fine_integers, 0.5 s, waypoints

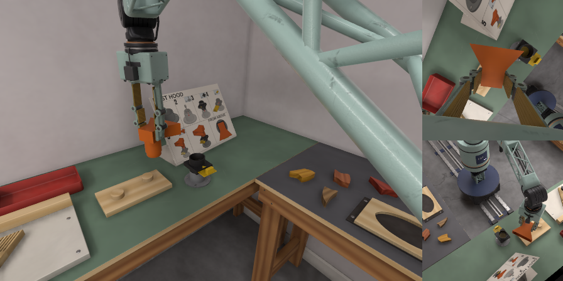R 1016 -228 210, 0 1 -100, -91 -42 -1, 57. Camera 396 31 487, 69 -58 -44, -64 -77 1
101611,-22819,21043,-26403,16891,29,5678

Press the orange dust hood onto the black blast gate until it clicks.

99541,-26278,22374,-19742,24415,-72,4713
